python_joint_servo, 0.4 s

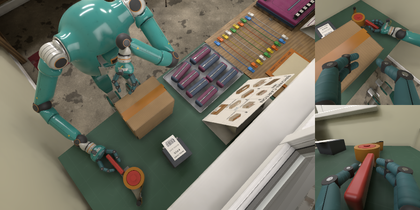R joints 16 46 -7 96 -24 4 157, 587 -347 33, 95 30 -9, 30 -95 0, 40, tips 0 -29 146, 12 28 146, -12 28 147. L joints 84 18 -37 136 49 -115 142, 369 -75 243, 44 -46 -77, -73 -68 -1, 40, tips 0 29 145, 12 -28 146, -12 -28 147. Torso joints 417. Base. Camera 817 -211 1096, -30 23 -93, 64 77 -2
right.servo_j([0.286, 0.807, -0.118, 1.671, -0.415, 0.076, 2.742])
right.gripper.move(0.040)
right.move_thumb(0.000, -0.029, 0.146)
right.move_index(0.012, 0.028, 0.146)
right.move_middle(-0.012, 0.028, 0.147)
left.servo_j([1.466, 0.320, -0.654, 2.370, 0.849, -2.011, 2.485])
left.gripper.move(0.040)
left.move_thumb(0.000, 0.029, 0.145)
left.move_index(0.012, -0.028, 0.146)
left.move_middle(-0.012, -0.028, 0.147)
torso.move(0.417)
base.move(0.000, 0.000, 0.000)

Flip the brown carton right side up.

right.servo_j([0.283, 0.814, -0.117, 1.680, -0.411, 0.071, 2.744])
right.move_thumb(0.000, -0.030, 0.146)
left.move_index(0.012, -0.027, 0.146)
left.move_middle(-0.012, -0.029, 0.147)
